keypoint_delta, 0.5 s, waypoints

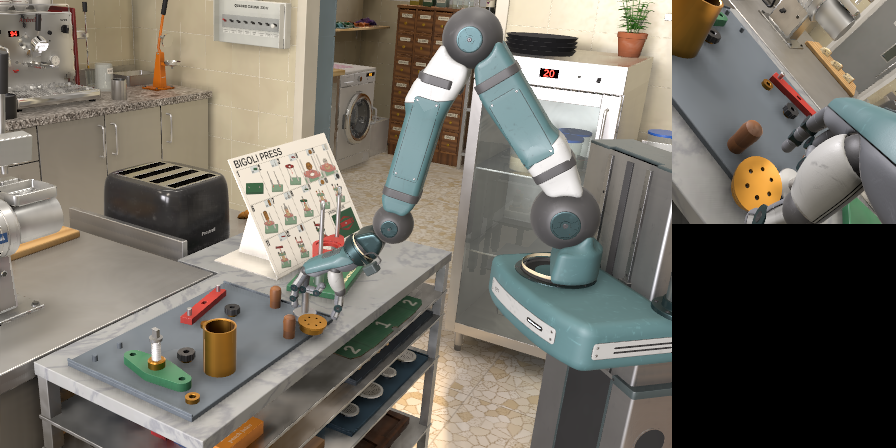R -8 609 1245, -12 99 4, -95 -12 28, 45, tips 15 6 124, 15 88 125, 6 43 74. Base. Camera 670, 2 33 94, 100 -6 0

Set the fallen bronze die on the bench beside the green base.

R496530500508500497499502500t500500500i500500500m500500500 B500500500
